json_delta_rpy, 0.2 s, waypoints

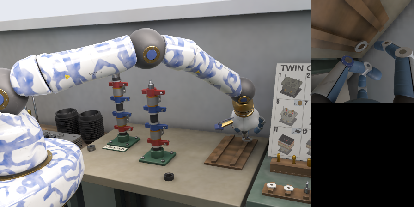R 759 -195 825, 56 26 -79, 72 33 61, 50, tips 0 28 102, 31 18 146, -31 18 146. Base. Camera -173 -727 1268, 66 69 -28, 70 -71 -9

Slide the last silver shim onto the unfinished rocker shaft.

{"arm": {"position": {"x": -0.4, "y": 0.6, "z": -21.3}, "thumb": {"thumb_x": 0.0, "thumb_y": 0.5, "thumb_z": 0.9}, "index": {"index_x": 0.3, "index_y": -0.3, "index_z": 0.7}, "middle": {"middle_x": -0.2, "middle_y": -0.7, "middle_z": -0.1}}, "base": {"forward": 0.1, "left": 0.1, "turn_left": 0.0}}
